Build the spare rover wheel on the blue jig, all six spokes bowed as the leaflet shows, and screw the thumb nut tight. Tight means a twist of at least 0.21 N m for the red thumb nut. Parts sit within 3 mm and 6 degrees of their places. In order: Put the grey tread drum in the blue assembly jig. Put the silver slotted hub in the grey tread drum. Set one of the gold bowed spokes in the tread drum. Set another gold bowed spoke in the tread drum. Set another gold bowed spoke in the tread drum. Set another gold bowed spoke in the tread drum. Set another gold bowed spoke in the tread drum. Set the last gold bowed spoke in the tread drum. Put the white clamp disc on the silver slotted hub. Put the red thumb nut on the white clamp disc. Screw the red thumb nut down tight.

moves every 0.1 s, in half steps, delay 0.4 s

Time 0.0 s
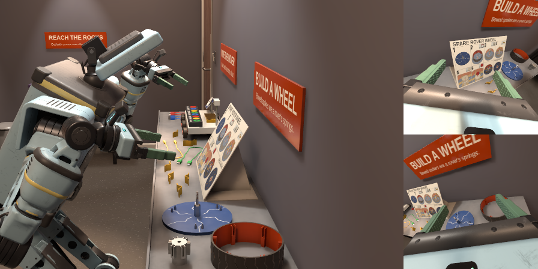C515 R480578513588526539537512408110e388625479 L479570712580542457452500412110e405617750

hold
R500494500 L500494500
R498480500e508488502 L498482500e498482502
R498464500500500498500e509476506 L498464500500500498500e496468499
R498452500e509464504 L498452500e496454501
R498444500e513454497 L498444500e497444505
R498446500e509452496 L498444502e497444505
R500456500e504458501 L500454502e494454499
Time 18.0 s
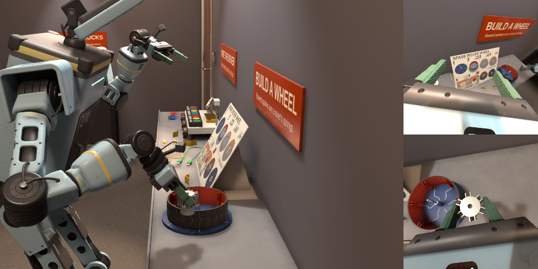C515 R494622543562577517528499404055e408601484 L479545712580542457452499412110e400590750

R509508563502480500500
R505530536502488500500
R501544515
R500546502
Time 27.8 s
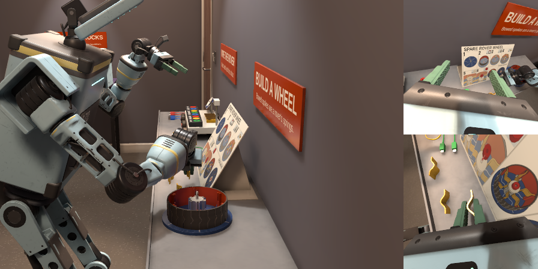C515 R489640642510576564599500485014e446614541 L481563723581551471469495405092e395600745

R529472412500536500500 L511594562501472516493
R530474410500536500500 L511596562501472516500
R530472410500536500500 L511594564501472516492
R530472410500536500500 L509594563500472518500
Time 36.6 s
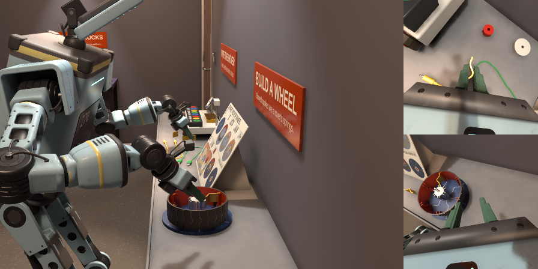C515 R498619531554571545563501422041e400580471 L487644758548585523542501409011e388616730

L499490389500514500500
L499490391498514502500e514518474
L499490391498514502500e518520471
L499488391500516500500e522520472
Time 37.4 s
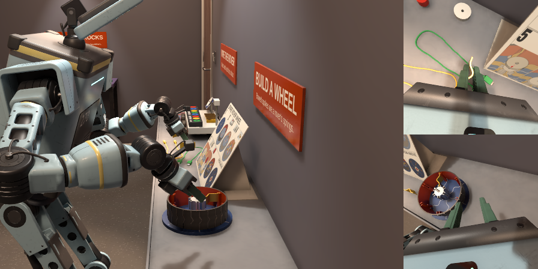C515 R498619531554571545563501422041e400580471 L487639710552585511521500402011e390624720

L497490389498516502500e566478516
L497490389498516502500e575480504
L497490391498514502500e581482493
L497492391498514502500e586482482
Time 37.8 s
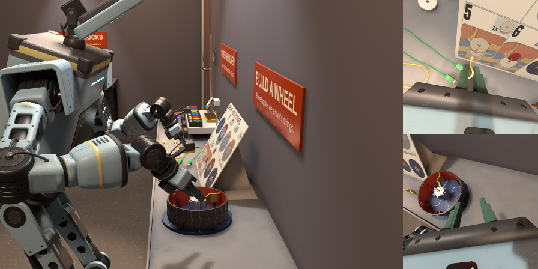C515 R498619531554571545563501422041e400580471 L488637686553584506511500401011e400622722

L499488389500516500500e588480470
R500500500 L499488389500516500500e590478462
L497490389498516502500e590474454
L497490389498514502500e589470448
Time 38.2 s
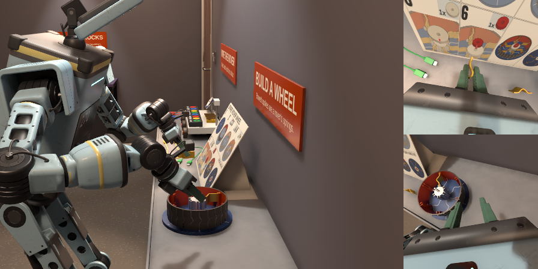C515 R498619531554571545563501422041e400580471 L487634662553585499500499400011e417618720

L497488389498514500500e586464441
L497488391500516500500e583458436
L497488391500516502500e580450431
L497488389498516502500e575444426
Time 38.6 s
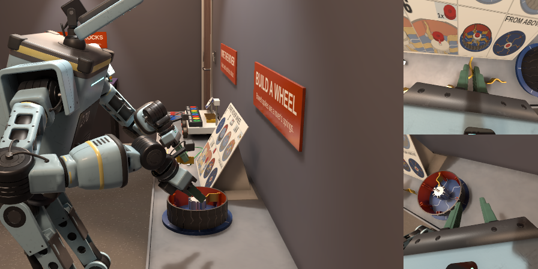C515 R498619532554571545563501422041e400580471 L487632638553584493489499401011e437613710

L497488389498516502500e568438423
L495490390500514502500e558438418
L497488391500514500500e537454412
L497488391498516500500e517478410
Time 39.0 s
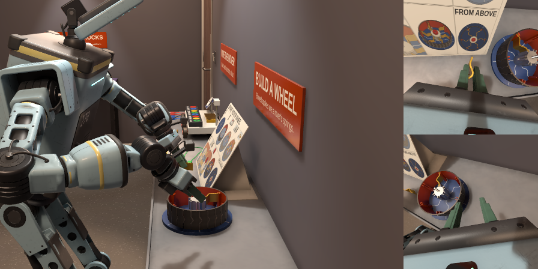C515 R498619532554571545563501422041e400580471 L487630617552584488479499402011e454602695

L496490397498514500500e506488413
L496498415498512500500
L499506436498510500500
L500516463
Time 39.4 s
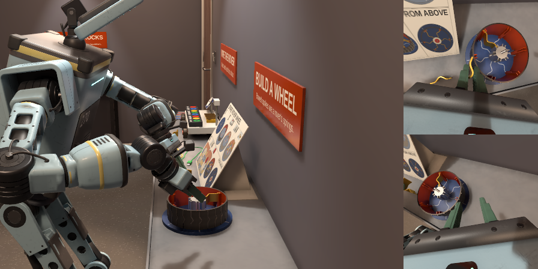C515 R498619531554571545563501422041e400580471 L487627593551584483469499405011e463593676

L499518487
L500512498
hold
hold
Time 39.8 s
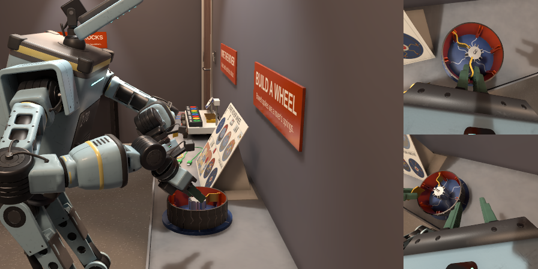C515 R498619531554571545563501422041e400580471 L487628576549584478461499408011e463592664

hold
hold
hold
hold
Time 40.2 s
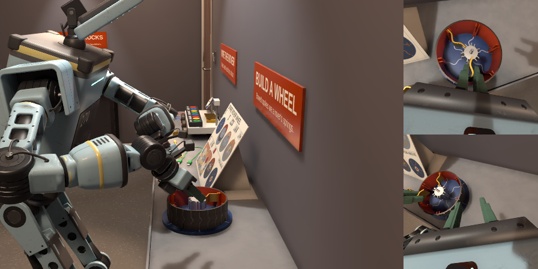C515 R498619531554571545563501422041e400580471 L486630575549584478461498408011e463593664

L500502500502498500500
L502506498502494500500e504492493
L503508497502492500500e506486489
L503508497502490500500e505486487
L505508497502490500500e501490486
L504510499502490500500e499498487
L502510498500492500500
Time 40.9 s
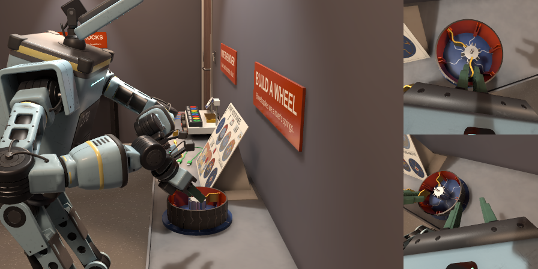C515 R498619531554571545563501422041e400580471 L487631575550585481465499407011e463591663

L500510500
L498508500
L496510501
L496512501
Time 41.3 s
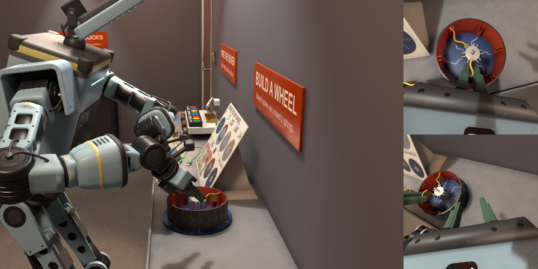C515 R498619531554571545563501422041e400580471 L488633575551585485471500404011e463591660

L498512502
L500510500
L500510500
L500510500
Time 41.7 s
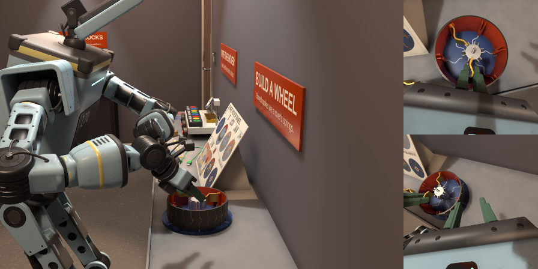C515 R498619531554571545563501422041e400580471 L487635575551585485472500404011e462592660

L502510500
L502510500
L500512500
L500512500e502492498
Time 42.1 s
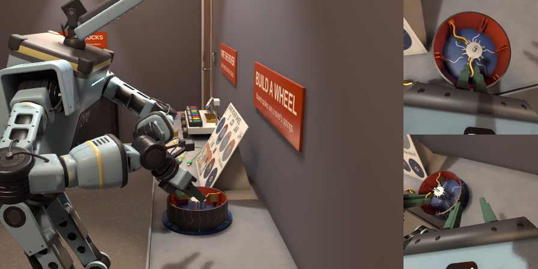C515 R498619531554571545563501422041e400580471 L487638575551585485471500404011e462593660

L500510500e507486497
L500508498e507486497
L498512500e504494499
L500510500
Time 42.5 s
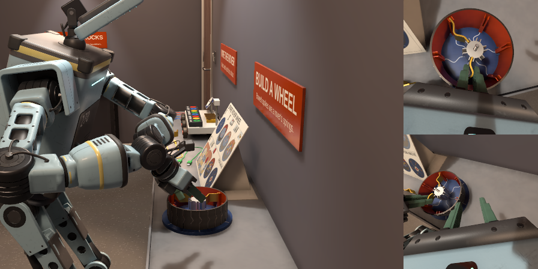C515 R498619532554571545563501422041e400580471 L487640575551585485472500404011e462593660

L500510500
L500508500
L500510502
L500500500500500500500
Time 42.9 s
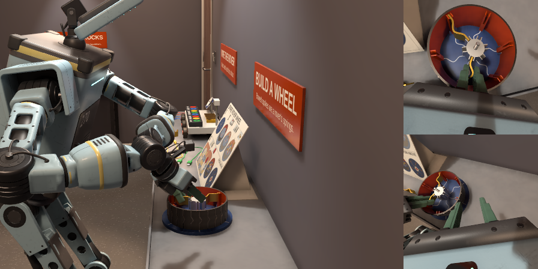C515 R498619531554571545563501422041e400580471 L487642575551585485471500404011e463591660

hold
hold
hold
hold
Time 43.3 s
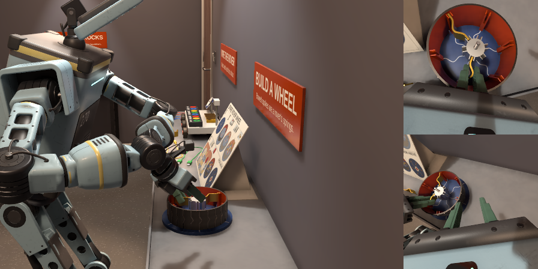C515 R498619531554571545563501422041e400580471 L487642575552584485472500404011e463591660

hold
L500500500500500500513
hold
hold
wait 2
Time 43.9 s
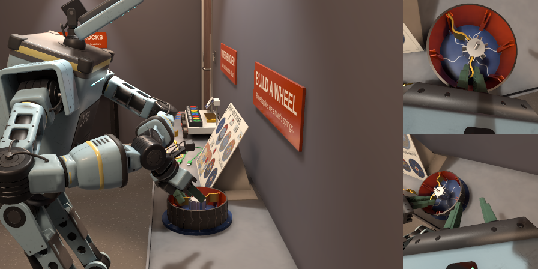C515 R498619531554571545563501422041e400580471 L487642575552584485472500404012e463591660

hold
R496502520500494500500 L500478500
R493506543498486500497 L501456504
R490510565498480502500 L499444522500496500500
R486512583498474502500 L500446549500492498500
R484512595498470502500 L497466579500488498500
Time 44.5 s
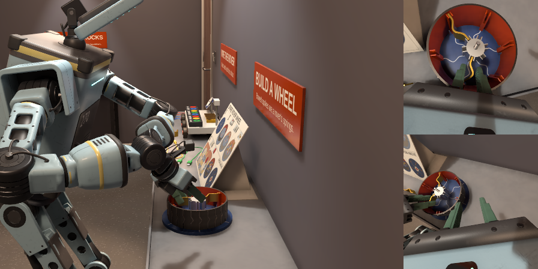C515 R498619533553571546564501424041e400581472 L487641575552584485472500404024e463591660

R483514599496468501500 L497490602500486498500e511490580
R482516601496468501500 L494504611502484498500e509486590
R482514603498468502500 L494506613502482498500e510472588
R482514601498468502500 L494506613502482498500e501474590
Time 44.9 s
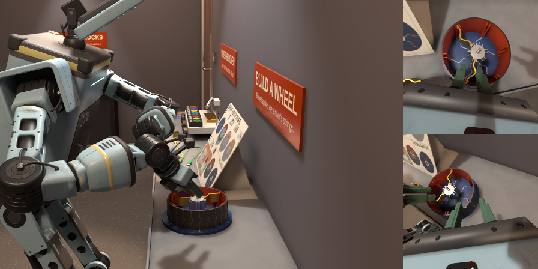C515 R495621550544572553578500437038e408591477 L487630585553584487477500403024e466587668

R483514599498468502497 L494504613502482498500e490486592
R482514601498466502500 L494504613500482498500e480494592
R481516600497466503500 L493506611500482498503
R483514599496468501500 L493504611502484498500
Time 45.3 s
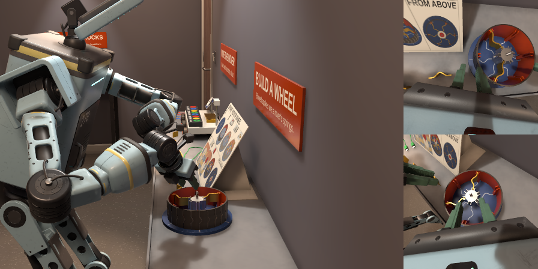C515 R491624570531574560589499455038e419601488 L485631606555583494487501401024e467583688

R483514599496468501500 L494504611502484498500
R483512599498468502500 L494504611502482498500e456484593
R481514598498468502500 L493504611500482498500e448480589
R482516594498470502500 L493504611500482498500e440478589
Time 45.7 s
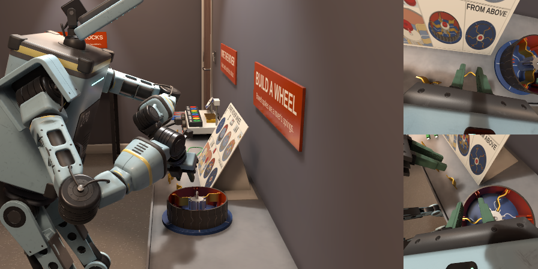C515 R487627592515576564598499479035e432607502 L483631630557582501500501400027e461582708

R483520586498472502500 L493506611502484498500e432478586
R489528561498480502500 L495502609502484498500e425474580
R494538536500488500500 L493502609500482498500e420470577
R497534514 L493502609501482496500e415468570
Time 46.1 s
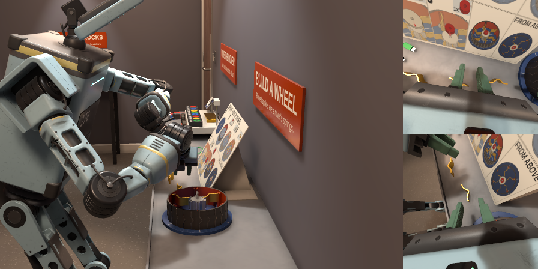C515 R483630613498578563600500503035e443610519 L482632655557581509513502401027e449578729

R497526503 L493504609502484498500e413466563
L493502611500484498500e407464554
R500504500 L493504611500482498500e408464546
L493504611500482498500
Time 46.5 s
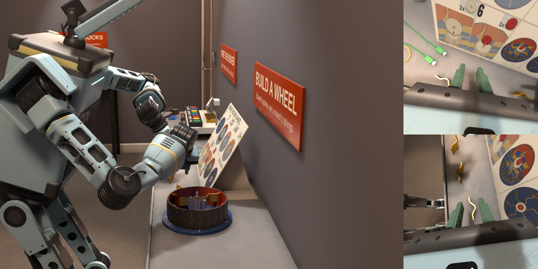C515 R480637625490578561599500516035e445612527 L480633679557580517526502403027e432572745

L495502609502484498503
L495502609503484497500
L493504609501482496500
L493504611500482498500
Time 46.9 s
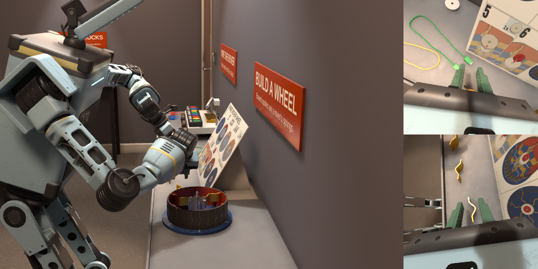C515 R480639625490578562599500516035e444612527 L478634706555579526539502408027e412564755

L493502611500484498500
L493504611500484498500
L493504611500484498500
L493502611500482498500
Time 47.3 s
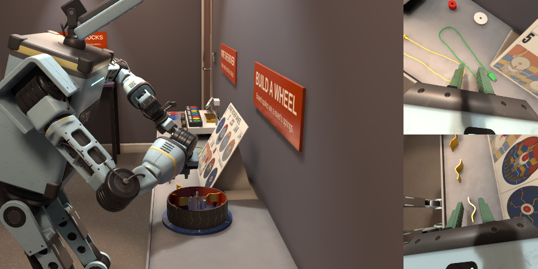C515 R480639625490578562599500516035e444612527 L476634731553578533551502414030e396557759

L493502611502482498500e471490500
L493504609502484498500e476500499
L493504609500484498500e484498499
L491504610500482498500
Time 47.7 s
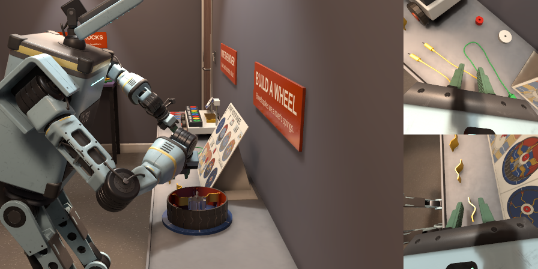C515 R480639625490578562599500516035e444612527 L474635752550577539560502420030e386552759

L493502611501482496503
L491504609500484498500
L491504609500484498500
L491504609502484498500
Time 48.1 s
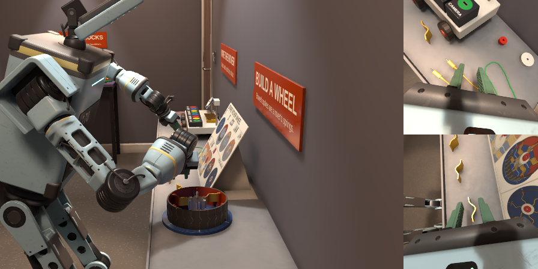C515 R480639625490578562599500516035e445612527 L472636776545576546570502428030e383551759

L492504605502484498500
L496506587500486498500
L496512565500490498500
L496518536500494498500
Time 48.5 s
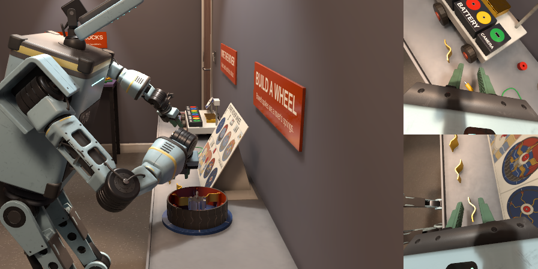C515 R480639625490578562599500516035e445612527 L469636801541575552578501438033e385552759

L497520514
L500512502
L500504500
hold
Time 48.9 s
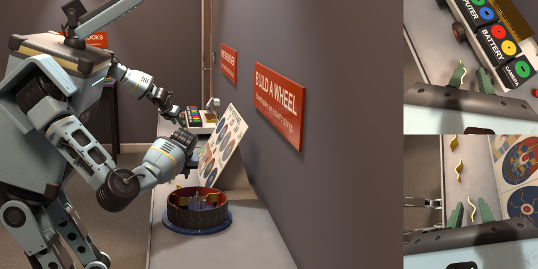C515 R480639625490578562599500516035e445612527 L468638818537575556583500445033e390554759

hold
hold
R500514500498498500495
R500528500498496500494
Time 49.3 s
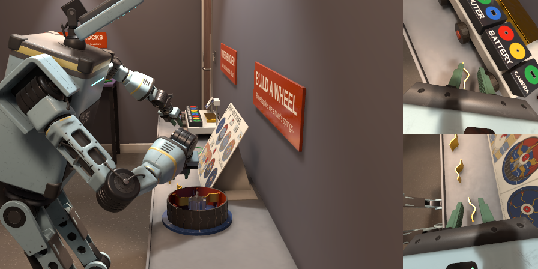C515 R480639625490578562599500516035e445612527 L468640819537574556584500445033e391555759

R500536500
R500538500
R500536500
R500534500
R500526498
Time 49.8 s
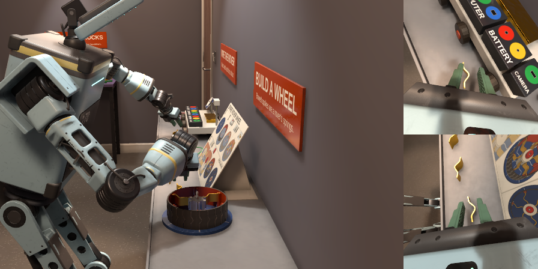C515 R480643625489579561598500518029e444613528 L468640819537574556584500445033e391555759

R500518498500500500497
hold
R500504500
R500500500500502500474
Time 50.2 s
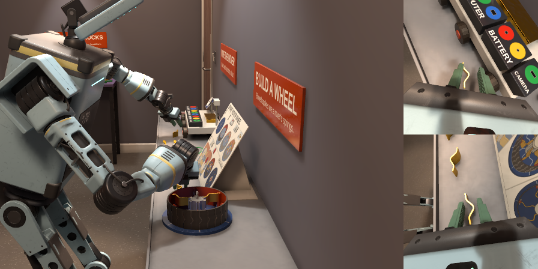C515 R480651625489579561598500518029e442615528 L468640819537574556584500445033e391555759

R500500500
R500500500500500500500
hold
hold
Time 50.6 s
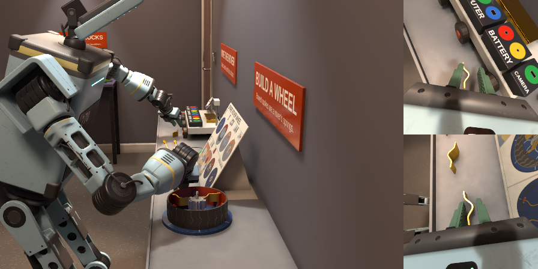C515 R480652625489579561598500518019e441615528 L468640819537574556584500445033e391555759

hold
R500480500
R500458498
R502436490500506500500
R504426480500512500500
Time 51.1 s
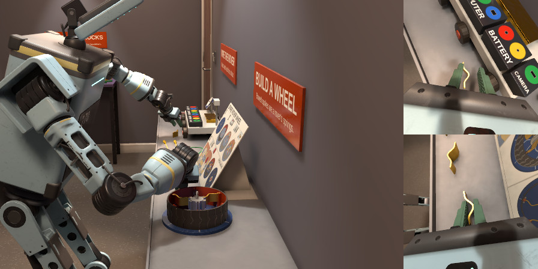C515 R480652625489579561598500518014e441615528 L468640819537574556584500445033e391555759

R506432464500520500500
R507450448500528500500
R509468439502532500500
R510482437502534500500
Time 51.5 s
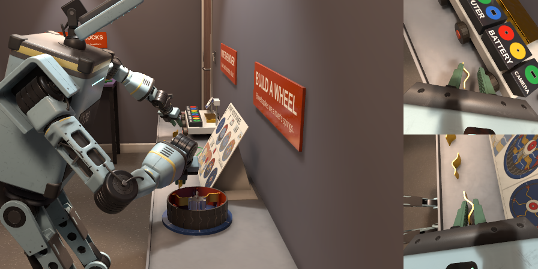C515 R481640623492579561599500513014e444612525 L468640819537574556584500445033e391555759

R509488439500534500500e459502454
R509488439500534500500e460502457
R509488439500534500500
R510490437500536500500
